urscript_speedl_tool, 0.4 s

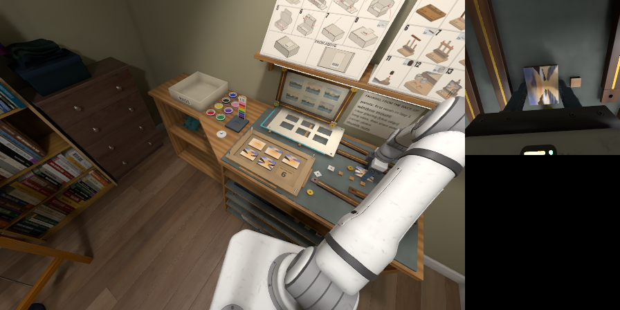R 627 680 432, 1 100 0, -57 0 -82, 57. Base. Camera 1526, 0 78 62, 100 0 0

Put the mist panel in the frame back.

speedl(in_tool([-0.088, 0.059, -0.088, 0.00, 0.00, 0.00]), a=5)
rq_move(141)
set_base([0.000, 0.000, 0.000])
